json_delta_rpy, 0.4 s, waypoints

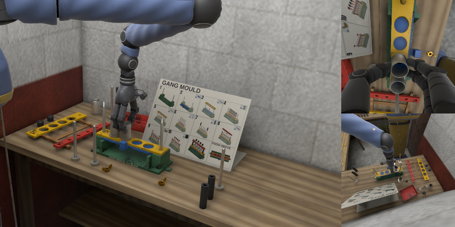R 636 -211 136, -1 0 -100, -99 -12 1, 31, tips 0 -26 176, 15 28 178, -15 27 177. Base. Camera -565 -1238 860, 76 52 -39, 58 -81 6

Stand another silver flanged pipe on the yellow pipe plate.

{"arm": {"position": {"x": 0.0, "y": -0.2, "z": -2.8}, "rotation": {"roll": 0.0, "pitch": -0.1, "yaw": 0.0}, "grip": 0.17, "thumb": {"thumb_x": 0.0, "thumb_y": -1.3, "thumb_z": 0.1}, "index": {"index_x": 0.0, "index_y": 0.9, "index_z": 0.0}, "middle": {"middle_x": 0.0, "middle_y": 0.9, "middle_z": 0.0}}}
